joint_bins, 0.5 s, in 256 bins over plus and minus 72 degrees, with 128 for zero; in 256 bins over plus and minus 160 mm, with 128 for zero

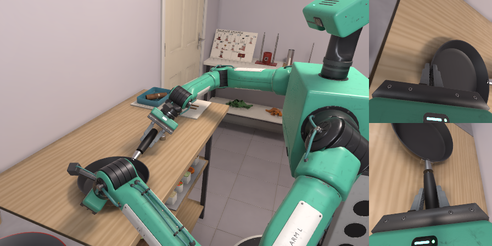R joints 78 31 -85 107 -123 52 -17, 627 25 60, 46 54 -71, 84 0 54, 30. L joints 35 48 -24 102 61 -71 -156, 684 329 30, 58 -34 -74, -16 -94 30, 6. Torso joints 569. Base. Camera 313 868 588, 18 -88 -45, -97 -23 5

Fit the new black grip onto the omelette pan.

128 125 128 126 127 129 129 117 128 128 128 128 128 128 128 0 128 128 128 128
